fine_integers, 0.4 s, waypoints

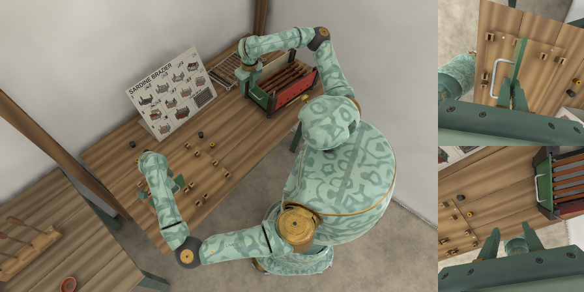R 480 -257 1069, 0 0 -100, -39 -92 0, 44. L 560 276 978, 1 -1 -100, 97 -26 1, 6. Base. Camera 168 495 1912, 28 -44 -85, -87 -48 -4
47951,-25689,106878,-30765,6330,27,4388,56033,27613,97822,24820,19047,51,586,0,0,0

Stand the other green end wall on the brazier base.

47891,-25713,106888,-30757,6328,20,4387,56042,27687,110635,24811,19027,210,0,12,20,4
